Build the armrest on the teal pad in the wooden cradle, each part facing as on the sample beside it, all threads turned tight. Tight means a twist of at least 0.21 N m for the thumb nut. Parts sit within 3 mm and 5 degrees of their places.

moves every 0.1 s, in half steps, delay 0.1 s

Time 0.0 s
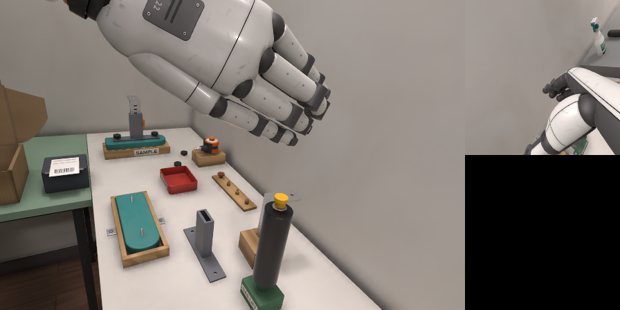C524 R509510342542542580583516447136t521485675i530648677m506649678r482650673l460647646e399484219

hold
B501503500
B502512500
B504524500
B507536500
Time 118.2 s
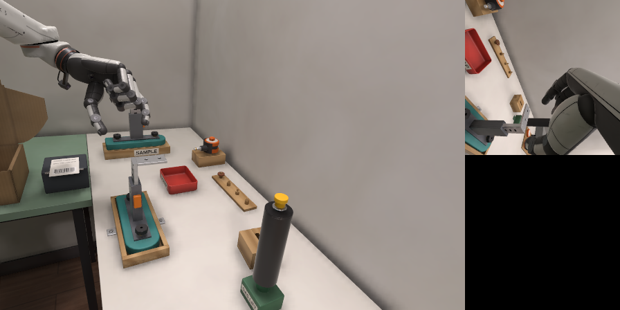C524 R435554413544568442587482545058t521511677i521619678m509562605r486558592l469556581e377483332

Rt500502500r500500502l500500502
Rt500503500l500500502
Rt500502500l500499502
hold
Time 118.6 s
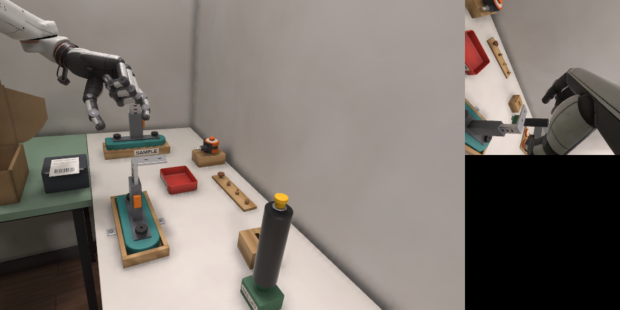C524 R435553413544568442587482545056t521513677i521620678m509562605r486557594l469556584e377483333

Rl501499501
hold
hold
hold
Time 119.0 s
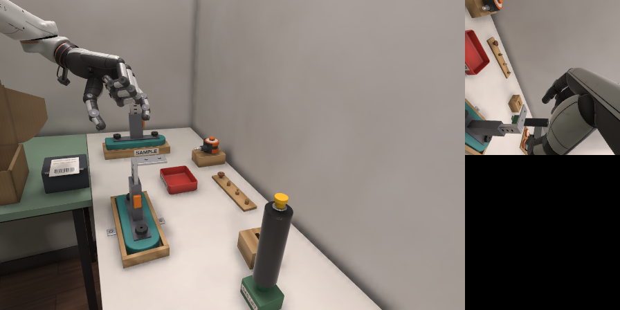C524 R435553413544568442587482545056t521513676i521620678m509562605r486557594l470555585e377483333

hold
hold
hold
hold
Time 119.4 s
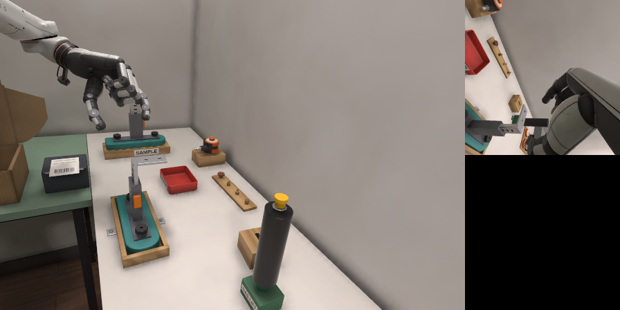C524 R435553413544568442587482545056t521513676i521620678m509562605r486557594l470555585e377483333

done
